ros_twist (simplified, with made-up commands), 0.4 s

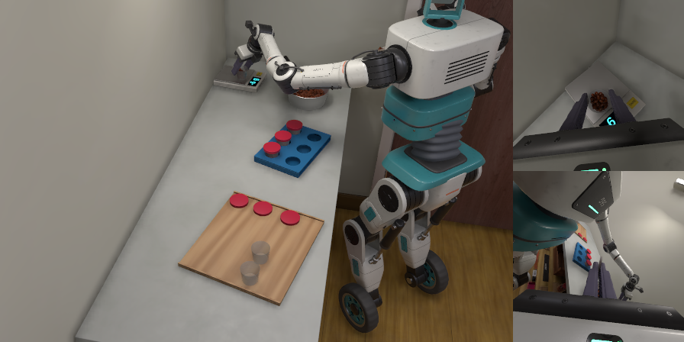R 287 -109 291, -10 98 -19, 69 21 69, 3. L 740 324 68, 57 7 -82, 12 -99 0, 50. Base. Camera -951 1244 1091, 67 -40 -63, -50 -86 1

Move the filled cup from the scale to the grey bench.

right_twist: {linear: {x: 0.000, y: 0.000, z: 0.000}, angular: {x: 0.00, y: 0.00, z: 0.00}}
right_gripper: {position: 0.000}
left_twist: {linear: {x: -0.040, y: -0.040, z: 0.089}, angular: {x: 0.00, y: 0.00, z: -0.05}}
left_gripper: {position: 0.049}
cmd_vel: {linear: {x: 0.000, y: 0.000}, angular: {z: 0.000}}
